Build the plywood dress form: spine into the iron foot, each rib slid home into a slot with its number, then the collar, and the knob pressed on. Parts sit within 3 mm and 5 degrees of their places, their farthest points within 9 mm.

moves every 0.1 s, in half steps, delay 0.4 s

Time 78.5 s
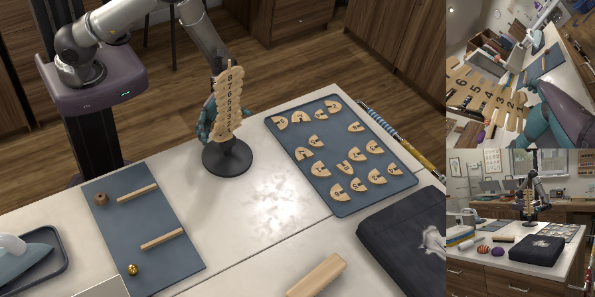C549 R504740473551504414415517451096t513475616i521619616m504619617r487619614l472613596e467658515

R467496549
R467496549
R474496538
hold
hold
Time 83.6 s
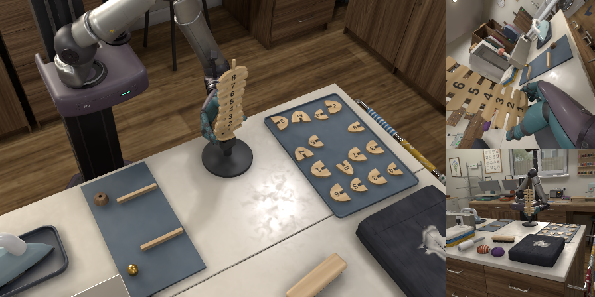C549 R505740472560503420421518441083t514498626i523601625m503591626r488592621l473594608e466656515

R497498497t501517501i499487502m501498500
R497498495t500499500i499500500m500501500
R491498498497498500500t500497500i500502500m500503500r500503500l500502499
R488496505t500496499m500505500r500505500l500504498
R477496522t501493497i500506498m501516499r500515500l500508496
R464496543t502491496i499503499m501518498r500512500
R457496560500498503500t502492498i499501500m502515498
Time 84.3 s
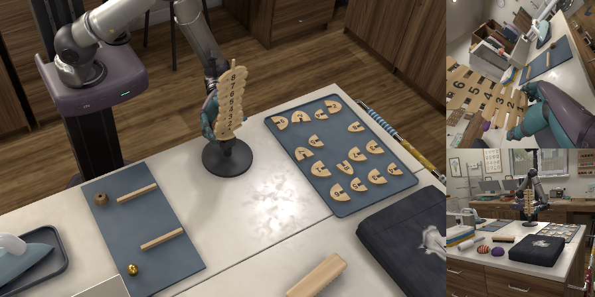C549 R505740472560503420421518442083t513498625i523602625m503590626r488592621l473594608e466656515

R453496571503496505500t501498501i499499501m501503500l499506497
R461496567502494507500m500497501l499506497
R472498555
R484498536502496504500
R493498520m500499500
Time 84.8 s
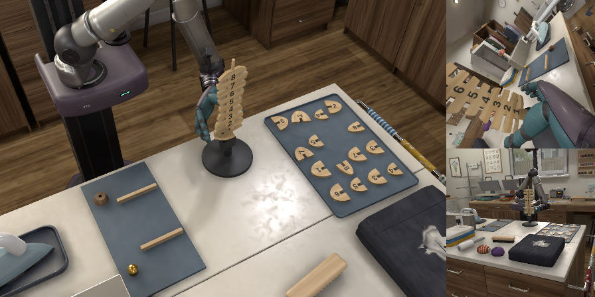C549 R500740477561502421422517441096t515486622i522607624m504610624r488606622l473599605e466655517

hold
hold
hold
hold
hold
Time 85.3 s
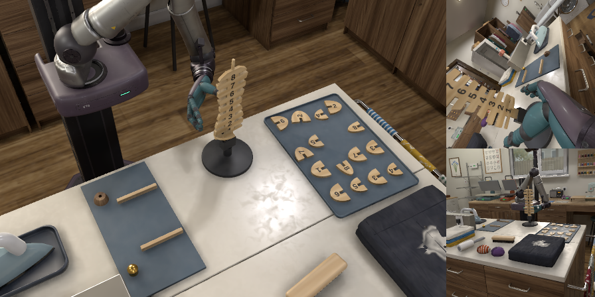C549 R496739487563506423423516438096t515488623i521604625m504607625r488607622l472605602e465654521

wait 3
B500502500
B500507500
B500514500
B500522500
B500530500
B500536500
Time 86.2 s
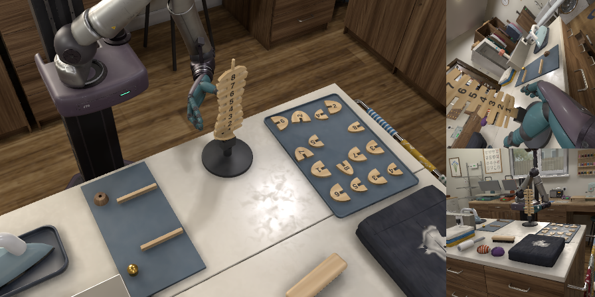C549 R496739487563506423423516438096t515488623i521604625m504607625r488607622l472605602e465654521

B500542500
B500548500
B500553500
B501558500
B501561500
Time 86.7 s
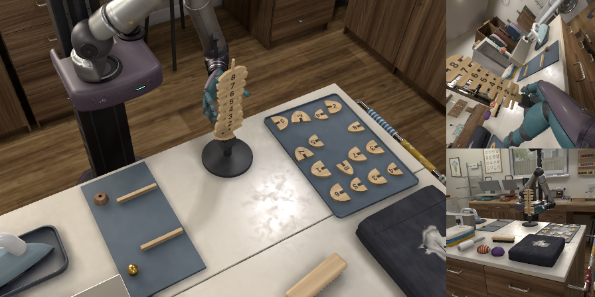C549 R509739494563506423423515438096t515488623i521604625m504607625r488607622l472605602e476654527

B500565499
B500567499
B500569500
B501570500
B500571500
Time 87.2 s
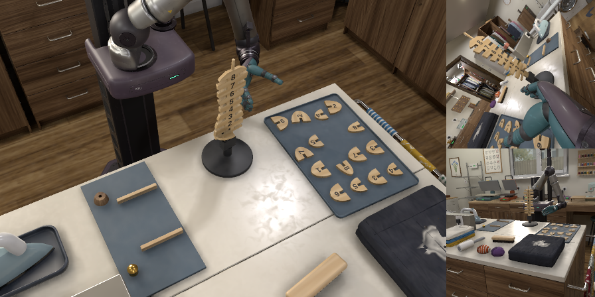C549 R534739508563506423423515438096t515488623i521604625m504607625r488607622l472605602e500654541

B500570500
B500569500
B501567500
B501564500
B500560500
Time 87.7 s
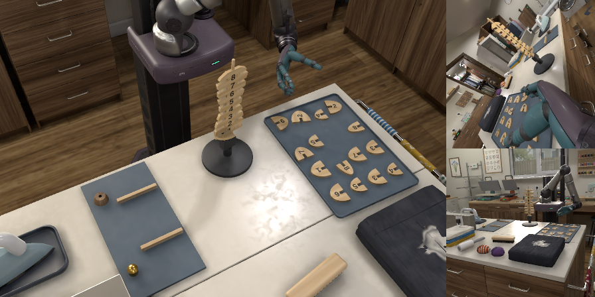C549 R563739524563506423423516438096t515488623i521604625m504607625r488607622l472605602e532654558

B500555500
B500550500
B500545500
B500539500
B500533500
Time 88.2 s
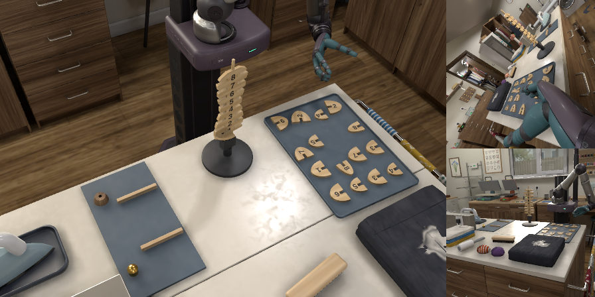C549 R596739542563506423423516438096t515488623i521604625m504607625r488607622l472605602e562654575

B500526500
B500519499
B500511500
hold
hold
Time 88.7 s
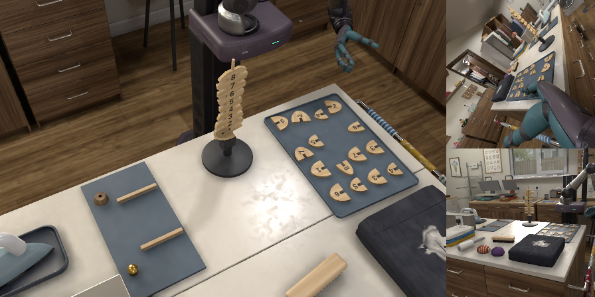C549 R614739552563506423423516438096t515488623i521604625m504607625r488607622l472605602e581653585

B500500500
hold
hold
hold
hold
